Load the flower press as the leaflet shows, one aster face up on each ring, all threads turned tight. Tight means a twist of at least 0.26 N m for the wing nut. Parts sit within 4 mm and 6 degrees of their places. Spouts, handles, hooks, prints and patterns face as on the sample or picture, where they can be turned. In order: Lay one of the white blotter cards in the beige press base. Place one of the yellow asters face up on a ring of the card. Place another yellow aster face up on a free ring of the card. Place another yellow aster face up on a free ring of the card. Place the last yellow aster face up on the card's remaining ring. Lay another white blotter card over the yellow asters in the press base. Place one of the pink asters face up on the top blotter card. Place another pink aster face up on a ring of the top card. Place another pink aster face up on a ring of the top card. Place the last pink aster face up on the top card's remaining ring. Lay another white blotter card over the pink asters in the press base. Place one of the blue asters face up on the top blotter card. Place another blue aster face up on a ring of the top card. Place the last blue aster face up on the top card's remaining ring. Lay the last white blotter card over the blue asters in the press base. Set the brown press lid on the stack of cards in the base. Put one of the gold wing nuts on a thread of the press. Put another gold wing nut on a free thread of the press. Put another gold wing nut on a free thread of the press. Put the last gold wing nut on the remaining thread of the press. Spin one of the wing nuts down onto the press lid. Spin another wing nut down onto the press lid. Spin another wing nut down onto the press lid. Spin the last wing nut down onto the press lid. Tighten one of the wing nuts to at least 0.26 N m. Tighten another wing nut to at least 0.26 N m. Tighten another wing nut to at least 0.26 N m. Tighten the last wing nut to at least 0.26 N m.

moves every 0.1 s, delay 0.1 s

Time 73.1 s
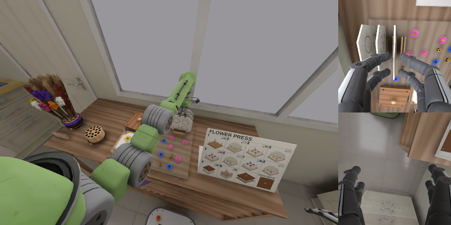C544 R647652245500600500503500600126t518426647i518574647m482574647r482426647e575613233 L524638389499600496474496404016t518516646i518484647m482484646r482516647e490579323

L493514501
L495513499
L497509498
L498504499
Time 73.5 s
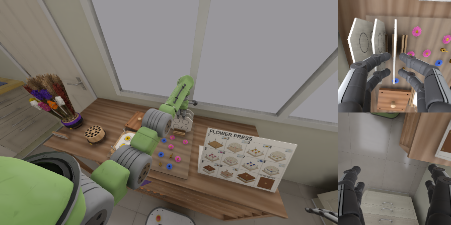C544 R647651245500600500503500600126t518426647i518574647m482574647r482426647e575613233 L523644389499600496475496403016t518516646i518484647m482484646r482516647e489584323

hold
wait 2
Lt500495500i500505500m500504500r500495500
hold
Lt500495500i500505500m500505500r500495500
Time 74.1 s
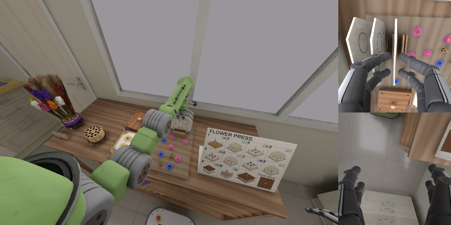C544 R647651245500600500503500600126t518426647i518574647m482574647r482426647e575613233 L522645390499600496475496403014t518515647i518485647m482484646r482515647e489585323

Lt500495500i500505500m500505500r500495500
Lt500495500i500505500m500504500r500495500
Lt500495500i500505500m500505500r500495500
Lt500500499i500501500m500505500r500495500
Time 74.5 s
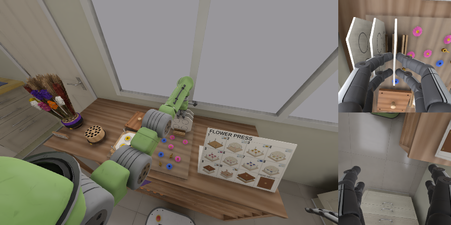C544 R647651245500600500503500600126t518426647i518574647m482574647r482426647e575613233 L522645390499600496475496403003t518509647i518490647m482490646r482510647e489585323

L499500498t500497498i500506497m500505498r500495498
Lt500491496i500514493m500512494r500488494
Lt500486494i500520490m500518490r500481489
L499497499t500486493i500519490m500519490r500481489
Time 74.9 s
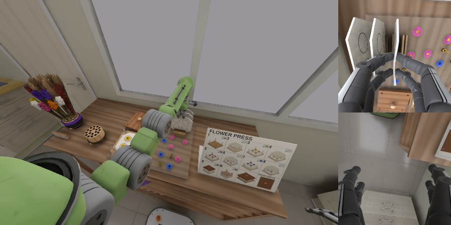C544 R647651245500600500503500600126t518426647i518574647m482574647r482426647e575613233 L523645390499600496475496403000t518508646i518492647m482492647r482507647e489585323

L498492499
L497484498i500519490r500482490
L496476496500501501500t500488494
L491473490500503502500
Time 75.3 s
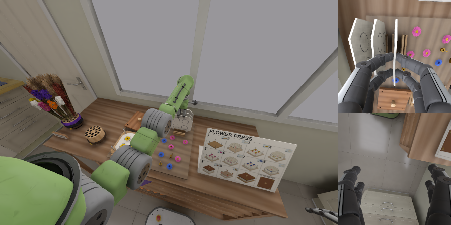C544 R647651245500600500503500600126t518426647i518574647m482574647r482426647e575613233 L522642389499600496475496403000t518506646i518492646m482492646r482506646e489584322

L485476481499505503500
L477484472498506505500
L471490466498509507500
L467495467499511509500
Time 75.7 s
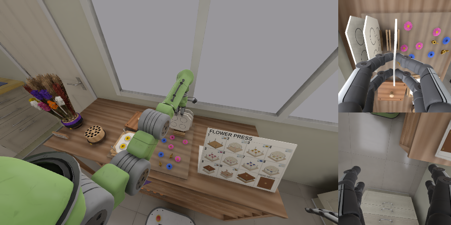C544 R647651245500600500503500600126t518426647i518574647m482574647r482426647e574613233 L518633385496600496470495405000t518506646i518492646m482492646r482506646e486581317

L467496473500512511500
L468495481500512512500
L470494488501513513500
L470494493501514514500
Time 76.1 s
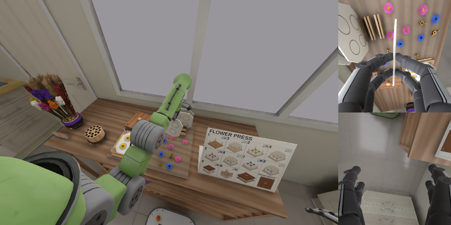C544 R647651245500600500503500600126t518426647i518574647m482574647r482426647e575613233 L504630373481598499455490411000t518506646i518492646m482492646r482506646e482584306

L469494494502515514500
L469493493502515514500
L469494492501514514500
L469494492499513515500
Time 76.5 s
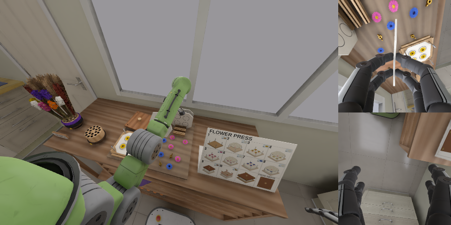C544 R647651245500600500503500600126t518426647i518574647m482574647r482426647e575613233 L491627370463593508440483422000t518506646i518492646m482492646r482506646e479589299

L469495492497512515500
L469495492496512516500
L470496492495511516500
L470497491495510516500
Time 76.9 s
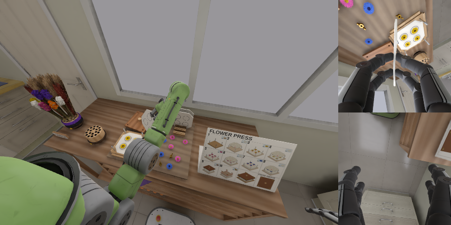C544 R647651245500600500503500600126t518426647i518574647m482574647r482426647e575613233 L479625368446583514432467434000t518506646i518492646m482492646r482506646e477596294

L469496490494510517500
L469496490494510517500
L469497491494510517500
L471499491494510516500e492523486
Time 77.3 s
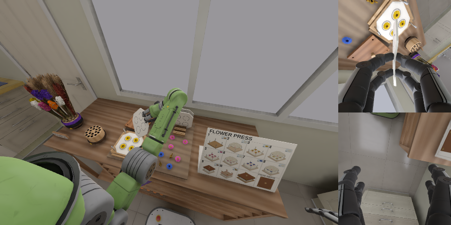C544 R647651245500600500503500600126t518426647i518574647m482574647r482426647e575613233 L466623364431570517433447448000t518506646i518492646m482492646r482506646e475604289

L474501491492510515500
L478504491491509514500
L481509490489509513500
L485511490488509512500
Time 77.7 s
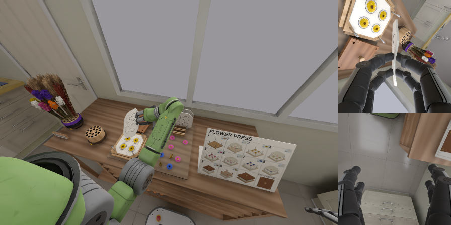C544 R647652245500600500503500600126t518426647i518574647m482574647r482426647e575613233 L455623361420556521440429464000t518506646i518492646m482492646r482506646e471614284

L487513490486508511500
L488515490486508511500
L488516490486508511500
L489515491487508511500
